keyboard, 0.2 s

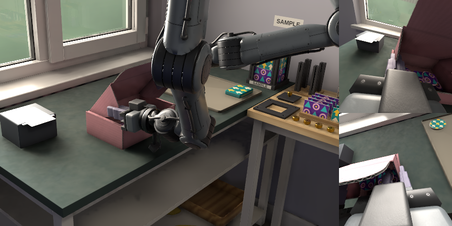R -2 442 1240, -61 60 52, 66 2 75, 24. L -138 476 1086, -78 10 62, 62 -2 79, 6. Base. Camera 1330, 2 40 92, 100 -4 0

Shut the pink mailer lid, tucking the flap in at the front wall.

R> d11 r12 s8 L> x6
